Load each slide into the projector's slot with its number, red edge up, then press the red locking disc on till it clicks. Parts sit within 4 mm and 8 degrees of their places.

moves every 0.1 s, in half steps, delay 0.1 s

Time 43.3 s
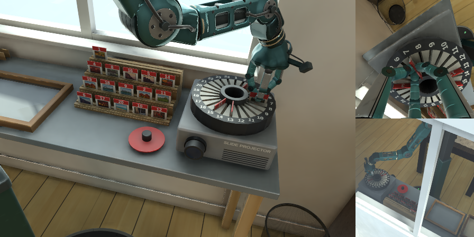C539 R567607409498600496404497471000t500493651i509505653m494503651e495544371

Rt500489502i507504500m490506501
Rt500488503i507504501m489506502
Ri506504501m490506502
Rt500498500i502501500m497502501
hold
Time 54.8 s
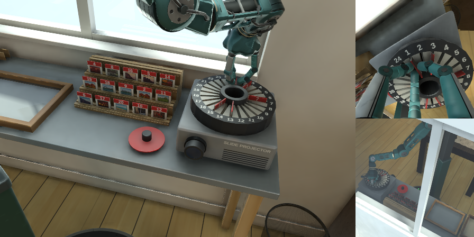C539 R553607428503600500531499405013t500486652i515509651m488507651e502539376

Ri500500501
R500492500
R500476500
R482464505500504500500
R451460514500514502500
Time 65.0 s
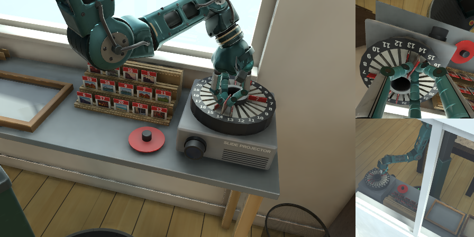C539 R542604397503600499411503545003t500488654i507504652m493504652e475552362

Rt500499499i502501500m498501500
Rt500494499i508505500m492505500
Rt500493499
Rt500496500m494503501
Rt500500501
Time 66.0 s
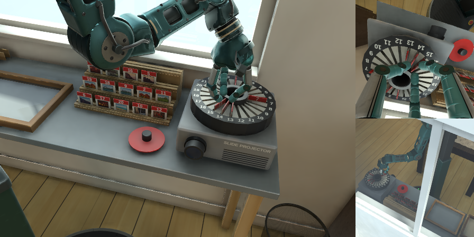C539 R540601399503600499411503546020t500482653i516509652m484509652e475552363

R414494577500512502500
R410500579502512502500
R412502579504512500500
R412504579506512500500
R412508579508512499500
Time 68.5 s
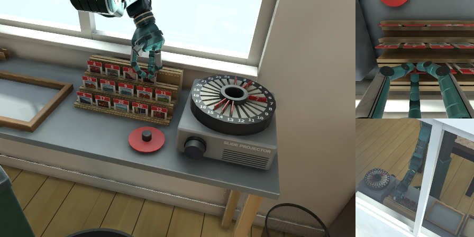C539 R488617446500600500426500568007t500489653i511506652m490506653e467541395

Rt500499499i495497500
hold
Rt500502499i498499498m504498498
Rt500511495i488493491m515491491
Rt500519489i478487482m525485482
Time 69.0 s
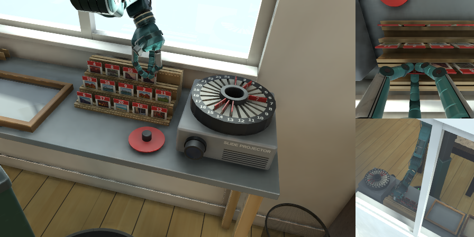C539 R488617446500600500426500568005t500489652i508505653m489506653e467541395

Rt500523485i472484476m531482475
Rt500521486i473484477
R500492500t500520487
R502476500
R508454497506496498500
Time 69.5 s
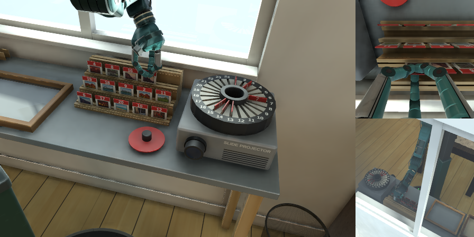C539 R488617446500600500426500568000t500493650i506503651m491505652e467541395

R515432493516490495500
R535426481518486495500
R560432471508484495500
R584446465498484498500
R598460466492482501500
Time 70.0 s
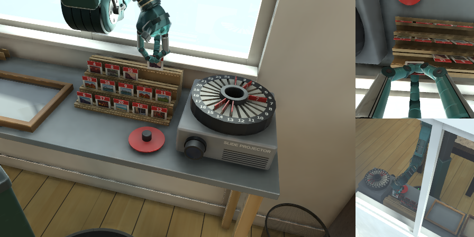C539 R495601443503600509421497561000t500493650i506503651m491505652e467547384

R602470466490482501500
R604474464492482501500
R603480462496482500500
R603488460498482500500
R603496460500482500500
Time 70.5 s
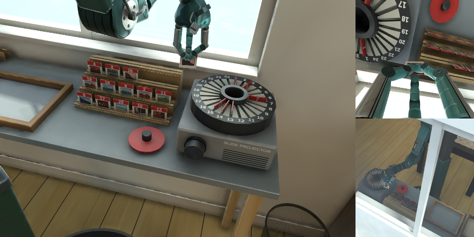C539 R521593434500600504412499547000t500493650i506503651m491505652e476547381

R605502460500482500500
R605502462502482500500
R605502462502482500500
R603502462502482498500
R599502462502482498500
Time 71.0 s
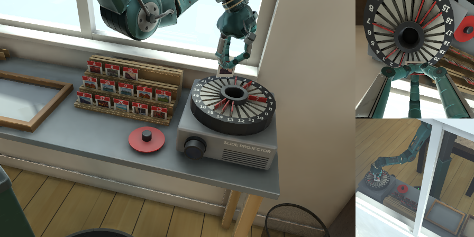C539 R548593423498600504405497532000t500493650i506503651m491505652e487545379

R584502467502486498500
R560502477502490498500
R533500487
hold
R502498500500500500500
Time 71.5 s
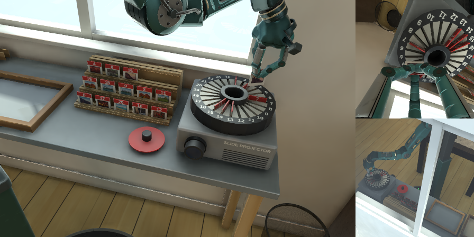C539 R566594416498600505402497522000t500493650i506503651m491505652e497541377

hold
R500500500
R500502500498500498500
R500504502496498496500
R498506502494498496500
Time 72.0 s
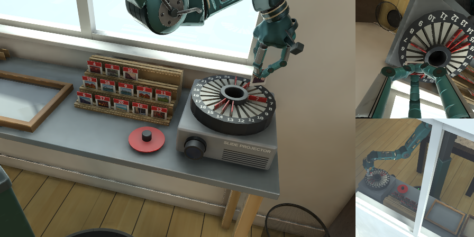C539 R567594416499600504402498522000t500493650i506503651m491505652e498541377

R496508502492500497500
R498510502494500496500
R500516502
R500520500
R496522498
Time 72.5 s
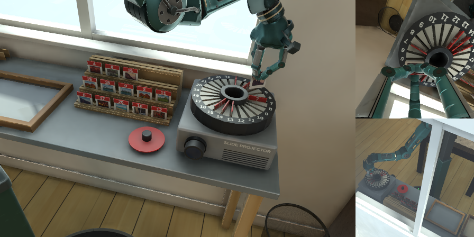C539 R566596416502600499402502521000t500493650i506503651m491505652e497541379

R494520498
R496520498
R500520500
R500526500
R502526500
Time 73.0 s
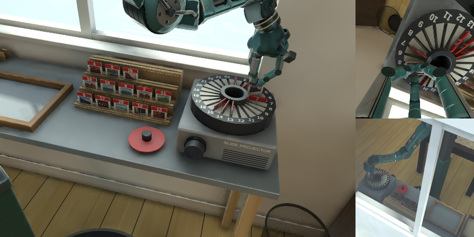C539 R566602416501600499402502521000t500493650i506503651m491505652e496541378

R502524500
R502516500
hold
hold
hold
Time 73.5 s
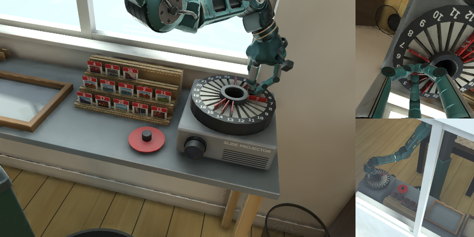C539 R566607416501600500402502521000t500493650i506503651m491505652e497541379

Rt500517489i476486481m527484479
Rt500506495i489494491m515492489
Rt500493500i504502499m499501498
Rt500489502i510506502m493504500
Rt500488503i511506503m493504501
Ri510506502m494504501
Rt500498501i503502501m498501501
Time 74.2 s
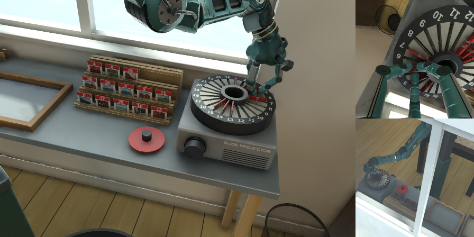C539 R566606416501600499402502521016t500483652i513508652m486508652e497541379

Rt500501500
R500492500
R500478500i499499500
R481466508498502500500
R449464518500508500500
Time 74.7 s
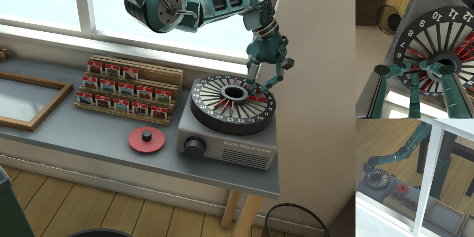C539 R566605416502600499402502521021t500481653i517510653m484509653e497541379

R420472528500514500500
R402486534500516500500
R396496536500516502500
R394502536500516502500
R397502538500516502500
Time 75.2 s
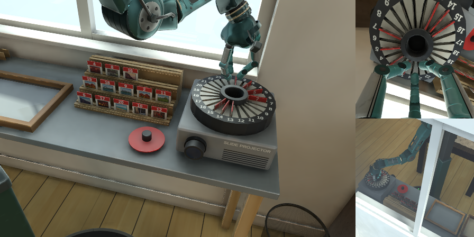C539 R546599423502600499405502531020t500481653i516509653m484509653e486545379

R397502538500516502500
R397500538502516502500
R396502536502516500500
R394506536504516500500
R394508536506516500500
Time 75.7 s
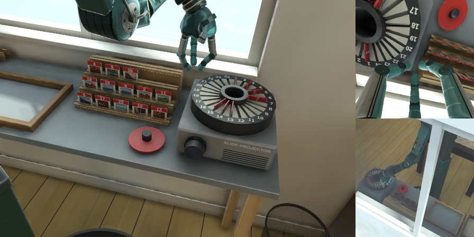C539 R520599432502600500411502545020t500481653i516509653m484509653e475547380

R396512534510516499500
R396514534514516499500
R396516534518516501500
R396516534524516502500
R404520531522514504500
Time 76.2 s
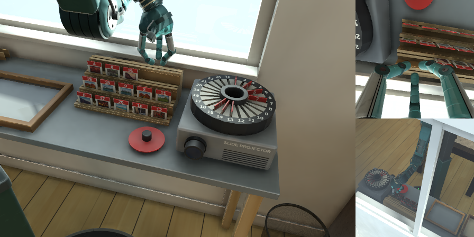C539 R493602442505599510418498557020t500481653i516509653m484509653e465548381

R414526529515512507500
R436534525499512508500
R463538519481508508500
R485534511470506506500
R496528506472502506500
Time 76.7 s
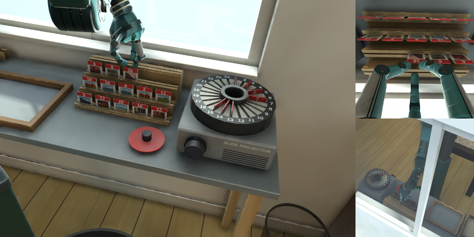C539 R474610449503599515425492566020t500481653i516509653m484509653e460546387

R500526502480502504500
R500528498
R500524498
hold
hold
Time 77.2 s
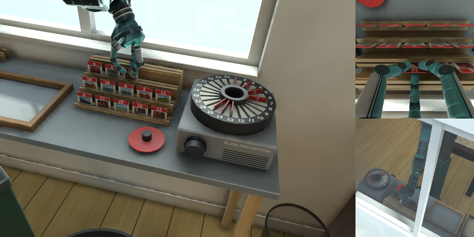C539 R473617449500600500426500568020t500481653i516509653m484509653e460539398

hold
Rt500505500i495497500m505497500
hold
R500500498t500505500i495497500m505497500
Rt500505500i495497500m505497500
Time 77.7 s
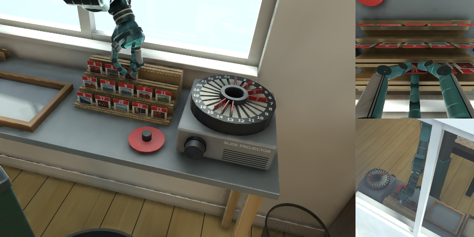C539 R473617449500600500426500568013t500485653i513507653m487508653e460539398

Rt500505500i495497500m505497500
Rt500506499i494497499
Rt500502499i497498498m504498498
Rt500509494i487492491m515491490
Rt500518489i477487482m525485481
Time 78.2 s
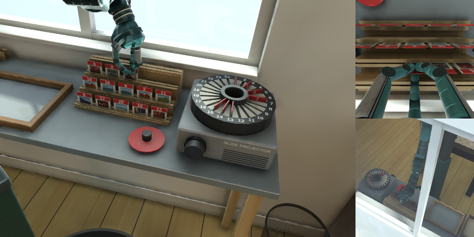C539 R473617449500600500426500568004t500491653i508505653m490506654e460539398

Rt500523485i471483475m531482474
R500492500i472484477
R500478500502500500500
R502468498510496499500
R502462496524492496500
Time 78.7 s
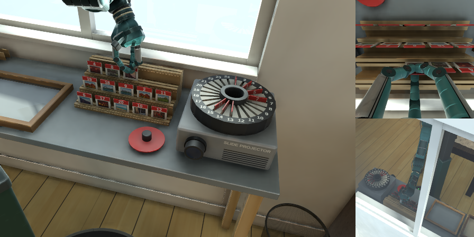C539 R473616449500600501426500568000t500494651i506503651m491505653e460540397

R511454487530488494500
R526442476526484494500
R547442464513478493500
R569454453497474492500
R582466444488472495500
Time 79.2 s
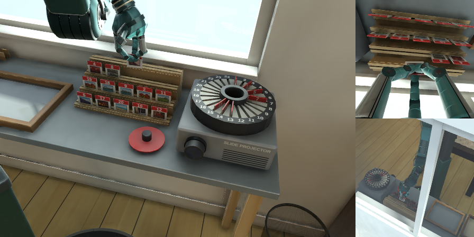C539 R478603445503598520418491557000t500494651i506503651m491505653e461549378

R590474439480472498500
R593476435480472500500
R593476435484470501500
R593478433490470501500
R593482433494470500500
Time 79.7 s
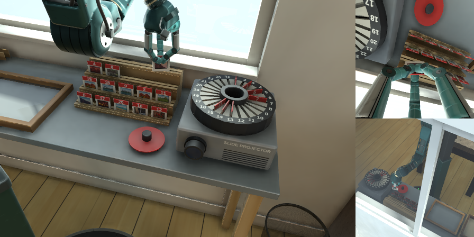C539 R500595429501600507406498535000t500494651i506503651m491505653e466552369

R593490431496470500500
R593496433500470500500
R593502433500470500500
R591504435500472500500
R578504444502476498500
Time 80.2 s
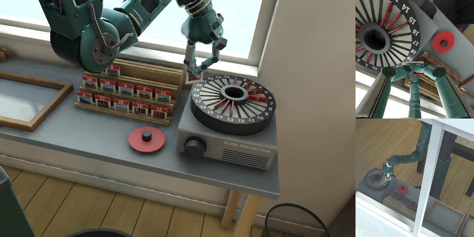C539 R524593411497600504400497509000t500494651i506503651m491505653e469553361

R557502459502482498500
R532502475500490498500
hold
R502500500500498500500
hold
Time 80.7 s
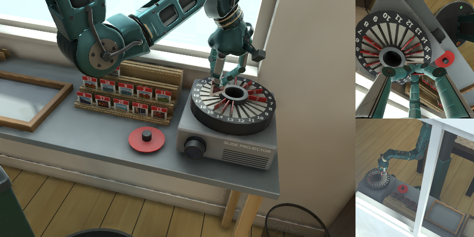C539 R537594402497600504400497496000t500494651i506503651m491505653e472553359

hold
hold
R496504498500500498500
R494508496
R494510496500500498500
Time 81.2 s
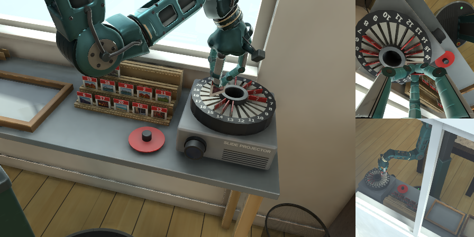C539 R537594402498600504400498495000t500494651i506503651m491505653e471553358

R496510498
R498514498500500498500
R500520500
R502522502
R504520504
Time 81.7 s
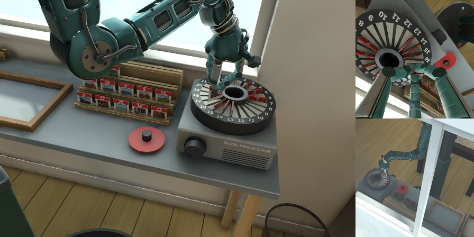C539 R536598401499600504400499495000t500494651i506503651m491505653e469554357

R504520502
R502520500
R498522500
R498522500
R498516498
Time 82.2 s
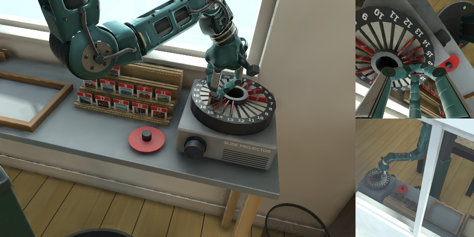C539 R537603402499600504400499495000t500494651i506503651m491505653e469554357

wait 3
Rt500517488i476486480m527484478
Rt500506495i489493491m515491489
Rt500493500i504502499m499501497
Rt500489502i510506501m493504500
Rt500488503i511506502m493504500
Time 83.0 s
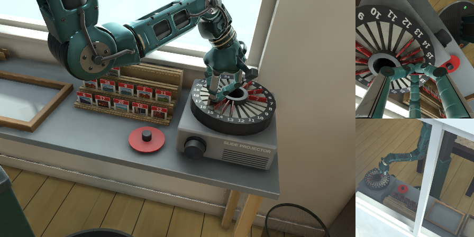C539 R537605402499600504400499495001t500492650i506504651m490506652e469554356

Ri510506502m494504501
Ri503502501m498501501
Rt500496501
R500492502t500497501
R496478504i499499500
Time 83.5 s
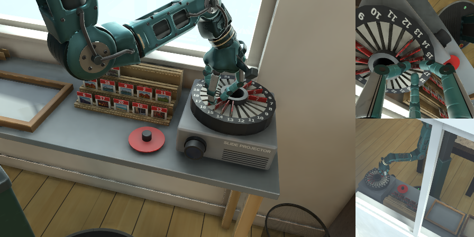C539 R536605401499600504400499495022t500481652i517510653m483510653e469554356

R477470518500498500500t500501500
R443476537500494500500
R416486553498492500500t500502500
R404494562498492500500
R403500564498492500500t500501500
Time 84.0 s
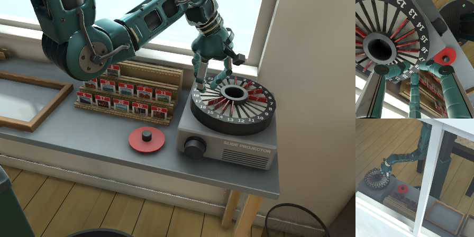C539 R527599408499600504400500491021t500481653i516509653m484509653e466554356

R405504564500492500500
R405506564500492502500
R405506564498492502500
R405508564498492502500
R405510566498490500500
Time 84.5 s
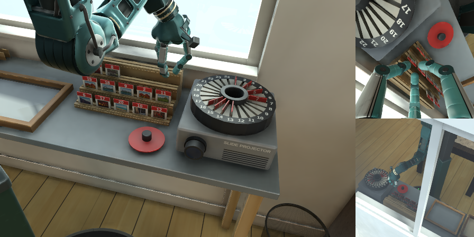C539 R502600425500600502401500484020t500481653i516509653m484509653e464554359

R405512564500490500500
R403510564500492502500
R403510564498492502500
R405510564498492500500
R410516561500492500500
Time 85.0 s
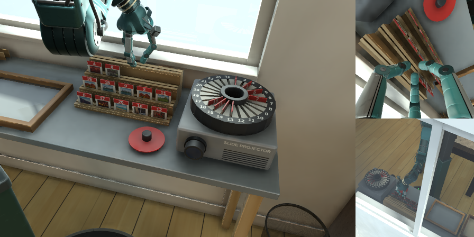C539 R477603441500600501403500477020t500481653i516509653m484509653e460552371

R418524554500492502500
R435536543500492502500
R462548525
R483552509500496500500
R494546502
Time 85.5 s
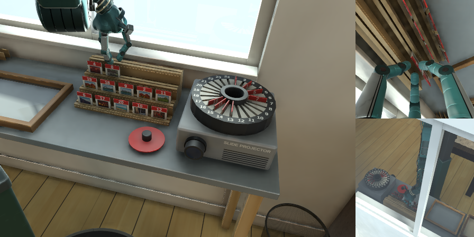C539 R459611454501600500404501471020t500481653i516509653m484509653e454547384

R500530500
R502514500
hold
hold
hold
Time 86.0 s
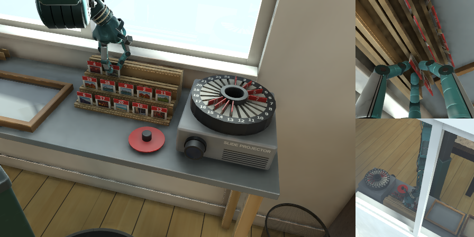C539 R458618454501600500405501470020t500481653i516509653m484509653e453546385

Rt500506500i496497500m505497500
hold
Rt500506500i495497500m505497500
Rt500506500i495497500m506497500
Rt500506500i495497500m506497500
Rt500506499i499499499m506497499
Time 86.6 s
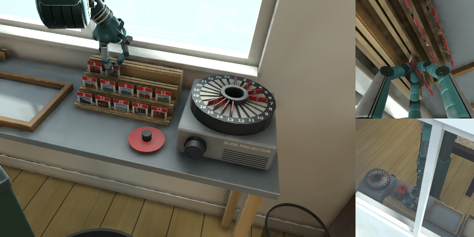C539 R458617454501600500405501470007t500489653i511506653m489506653e454546385

Rt500505497i493496496m507496496
Rt500513491i481489487m517490487
Rt500521486i471483478m526485479
Rt500523485i469482475m527485477
R500492500t500521486i470483476m527484477
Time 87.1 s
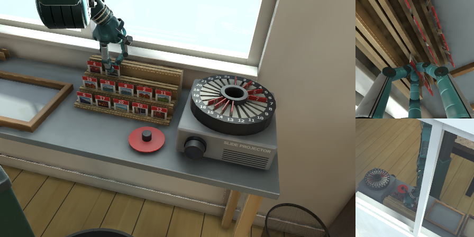C539 R458618454501600500405501470000t500493651i509505652m494503652e454546385

R500476500
R506454498500502500500
R515434493498504500500
R539430483498506502500
R564442471498506502500
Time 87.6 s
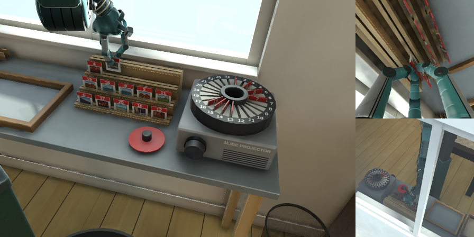C539 R459609454501600500404501471000t500494651i509505652m494503652e454547384

R585458461498506500500
R595472457498506500500
R599482456498506500500
R601484456498506500500
R599482456498506498500
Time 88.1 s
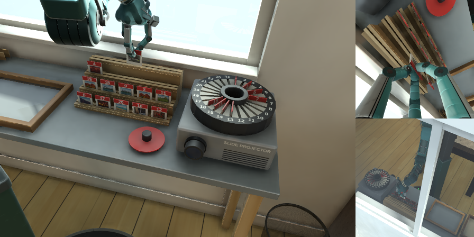C539 R480598444499600499403499476000t500494651i509505652m494503652e461550375

R599482454498508498500
R599482456498508498500
R599484456498506500500
R601486454498506500500
R601490454500506500500
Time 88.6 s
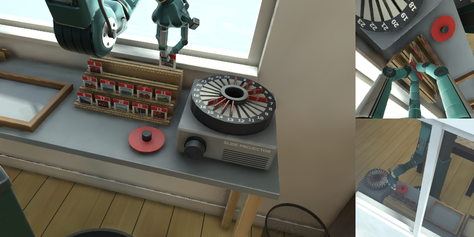C539 R506594432499600498402498482000t500494651i509505652m494503652e468552370

R599494456500506498500i470484475
R599498456498506498500i469484475
R601502456498508498500t501520487i469484475
R601502456498508500500t501520487i469484475
R601502454498506500500t501520487i469484475
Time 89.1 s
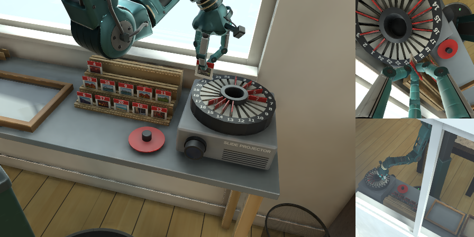C539 R532593420498600497401498488000t500494651i509505652m494503652e476551370

R601502456500506498500t501520487i469484475
R599502456500506498500t501520487i469484475
R595502457498506498500t501520487i469484475
R581500464498506500500t501520487i469484475
R558500473t501520487i469484475
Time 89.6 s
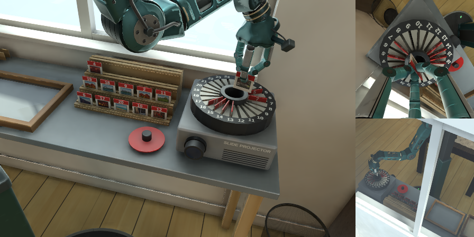C539 R557593409497600496400497493000t500494651i509505652m494503652e489547371

R531500486500502498500t501520487i469484475
R512500495t501520487i469484475
Rt501520487i469484475
Rt501520487i469484475
Rt501520487i469484475
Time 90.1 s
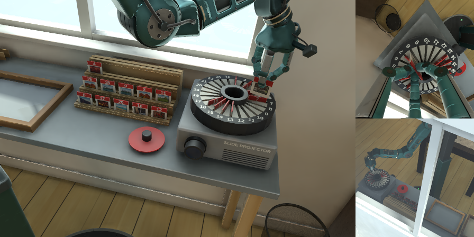C539 R566594405497600495400497496000t500494651i509505652m494503652e495544371

R500504498t501520487i469484475
R502510496502500498500t501520487i469484475
R502518496504502498500t501520488i469485475
R502522498t501520488i469485475
R498522500t501520487i468485474
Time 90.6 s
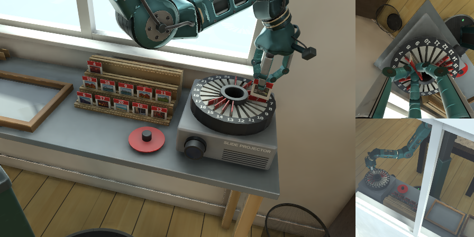C539 R566595405499600497400498496000t500494651i509505652m494503652e494545371

R496520502t501520487i468485475
R494520504t501520487i468485475
R498520502t501520487i468485475
R500522500t501520487i468485474
R502522498t501520487i468485474
